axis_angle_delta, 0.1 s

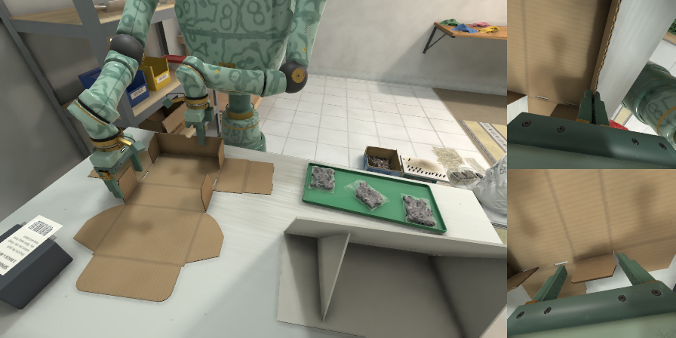R 533 -176 849, 0 0 -100, 100 10 0, 94. L 327 -40 866, 5 0 -100, -99 -10 -5, 2. Base. Camera 903 255 1297, -73 -15 -66, -22 98 1

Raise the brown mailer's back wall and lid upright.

right position: -1.3 -0.1 1.1; rotation: -0.43 0.90 0.00 1.0
left position: 0.1 0.1 -0.4; rotation: 0.86 -0.32 0.39 0.2; gripper: 0.0
base: 0.0 0.0 0.0
